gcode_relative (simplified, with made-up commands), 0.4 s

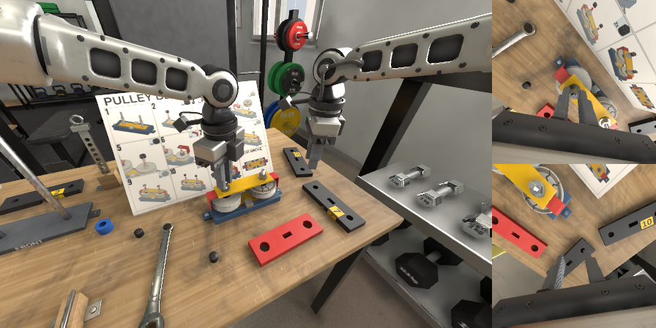R 504 -169 123, 0 0 -100, 99 -16 0, 34. L 447 48 101, 0 0 -100, 87 -50 0, 16. Base. Head 0 36. Camera 128 0 379, 81 0 -58, -1 -100 0

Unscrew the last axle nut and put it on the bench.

T1 G91 G1 X-2.0 Y18.5 Z8.6 A0.0 B-0.4 C5.0 S30.3
T2 G91 G1 X-1.9 Y0.1 Z28.2 A-0.1 B0.0 C-2.9 S0.0
